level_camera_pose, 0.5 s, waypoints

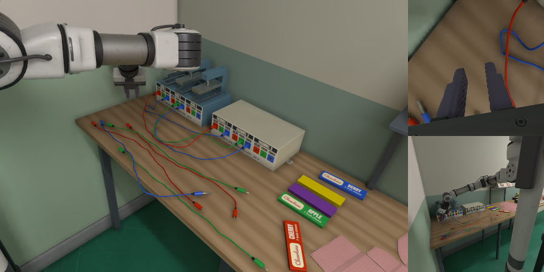R -244 543 1019, -5 93 36, 99 0 15, 23. Base. Camera 631, 4 58 82, 100 -6 0
R439636505495593536599500515023 B500500500

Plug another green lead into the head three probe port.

R428638490476593526574500567023
